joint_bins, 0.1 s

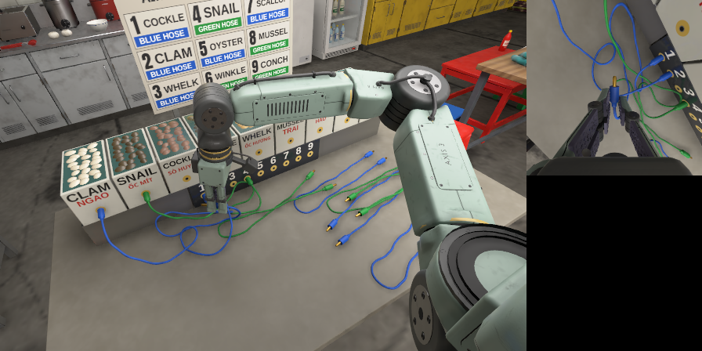R joints 39 108 -81 110 108 -85 17, 670 175 132, 8 11 -99, 83 -56 0, 13. Torso joints 615. Base. Camera 213 267 608, 68 -31 -67, -47 -88 -6

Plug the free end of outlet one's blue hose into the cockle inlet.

122 130 127 124 125 126 162 0 128 128 128 128
